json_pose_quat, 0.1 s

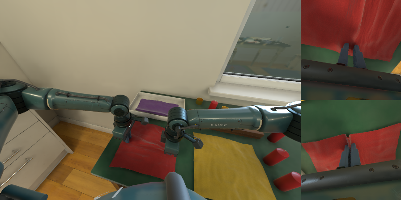R 355 -25 13, 0 0 -100, -100 10 0, 3. L 373 173 22, 0 0 -100, -99 10 0, 13. Base. Camera 113 16 482, 77 15 -62, 19 -98 0
{"right": {"position": [0.355, -0.025, 0.013], "rotation": [0.000, -0.673, 0.740, 0.001], "gripper": 0.003}, "left": {"position": [0.373, 0.173, 0.022], "rotation": [0.002, -0.671, 0.742, 0.001], "gripper": 0.013}, "base": [0.000, 0.000, 0.000]}

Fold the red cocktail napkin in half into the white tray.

{"right": {"position": [0.356, -0.026, 0.010], "rotation": [0.000, -0.672, 0.740, 0.000], "gripper": 0.006}, "left": {"position": [0.373, 0.175, 0.023], "rotation": [0.001, -0.670, 0.742, -0.001], "gripper": 0.048}}
